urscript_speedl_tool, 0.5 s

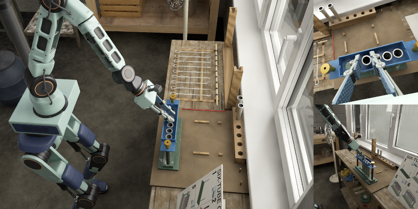R 12 1023 857, 61 79 -7, -11 0 -99, 26. Base. Camera 2017, -3 74 67, 100 4 0

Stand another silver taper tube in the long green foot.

speedl(in_tool([-0.002, 0.000, 0.003, 0.00, 0.00, 0.01]), a=5)
rq_move(179)
set_base([0.000, 0.000, 0.000])
